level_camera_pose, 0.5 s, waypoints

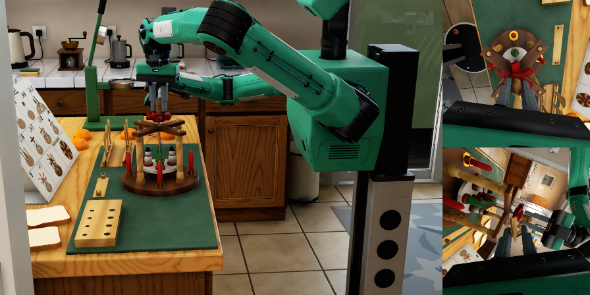R -182 413 1728, 9 15 -98, 51 -85 -8, 19. L -171 397 1614, 0 100 0, -98 0 18, 20. Base. Camera 632, 0 30 95, 100 -1 0
R454603682509515402551415492019 L457599654500600500402500518020 B500500500

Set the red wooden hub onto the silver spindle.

R447606693483535408519409462024 L457599654500600500402500518010
